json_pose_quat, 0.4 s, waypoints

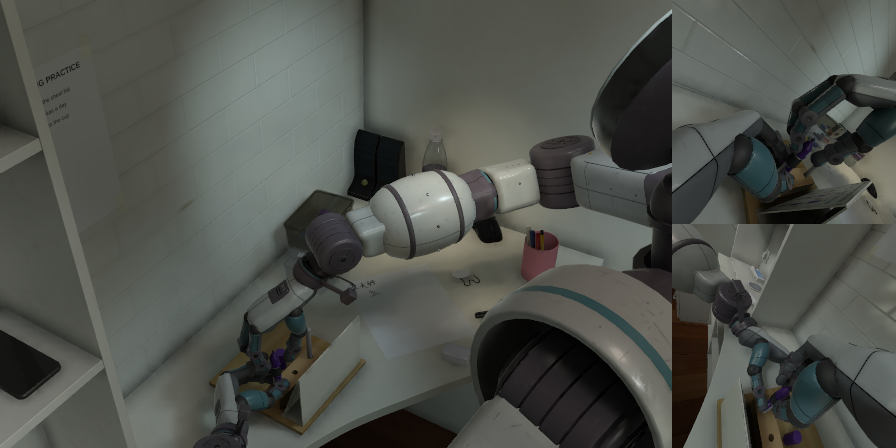R 640 144 127, 2 2 -100, 42 91 3, 24, tips 21 36 153, 34 80 154, 9 81 154. L 642 150 66, 6 -95 -32, -100 -6 -1, 10, tips 21 -42 152, 33 -72 155, 9 -73 155. Base. Camera -235 706 1177, 63 -51 -59, -65 -76 -3
{"right": {"position": [0.640, 0.144, 0.127], "rotation": [0.008, 0.214, 0.977, 0.012], "gripper": 0.024, "thumb": [0.021, 0.036, 0.153], "index": [0.034, 0.080, 0.154], "middle": [0.009, 0.081, 0.154]}, "left": {"position": [0.642, 0.150, 0.066], "rotation": [0.396, 0.588, -0.561, 0.428], "gripper": 0.010, "thumb": [0.021, -0.042, 0.152], "index": [0.033, -0.072, 0.155], "middle": [0.009, -0.073, 0.155]}, "base": [0.000, 0.000, 0.000]}

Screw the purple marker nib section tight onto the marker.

{"right": {"position": [0.643, 0.144, 0.128], "rotation": [-0.004, -0.035, 0.999, 0.017], "thumb": [0.021, 0.035, 0.153], "middle": [0.009, 0.080, 0.154]}, "left": {"position": [0.642, 0.151, 0.065], "gripper": 0.000, "thumb": [0.023, -0.057, 0.148], "index": [0.032, -0.064, 0.151], "middle": [0.008, -0.064, 0.151]}}
